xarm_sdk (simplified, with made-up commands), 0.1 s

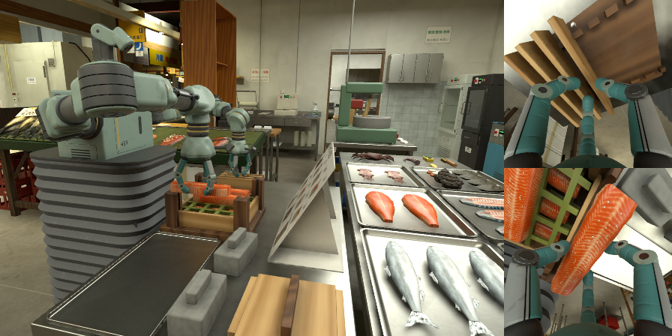R 404 -132 164, 0 -1 -100, -1 -100 1, 53, tips 0 -37 147, 29 17 146, -29 17 146. L 378 363 83, 0 0 -100, 0 -100 0, 26, tips 0 21 147, 18 -11 147, -18 -11 147. Base. Camera 743 -902 427, -23 94 -24, 97 24 1
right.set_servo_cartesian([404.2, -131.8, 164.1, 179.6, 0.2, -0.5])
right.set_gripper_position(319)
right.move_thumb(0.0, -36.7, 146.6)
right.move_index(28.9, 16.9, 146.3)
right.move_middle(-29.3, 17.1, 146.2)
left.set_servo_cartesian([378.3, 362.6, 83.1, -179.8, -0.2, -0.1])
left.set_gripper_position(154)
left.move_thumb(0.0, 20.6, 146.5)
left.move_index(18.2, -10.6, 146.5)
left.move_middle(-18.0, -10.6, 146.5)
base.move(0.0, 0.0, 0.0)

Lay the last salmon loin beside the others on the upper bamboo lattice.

right.set_servo_cartesian([411.5, -68.1, 167.0, 180.0, 0.2, -0.5])
right.set_gripper_position(228)
right.move_thumb(0.0, -28.2, 144.5)
right.move_index(26.7, 10.9, 145.2)
right.move_middle(-26.9, 11.8, 145.1)
left.set_servo_cartesian([378.3, 362.9, 82.9, -179.8, -0.2, -0.1])
left.move_index(18.1, -10.5, 146.6)
left.move_middle(-18.2, -10.9, 146.6)
base.move(-0.2, 0.0, 0.0)
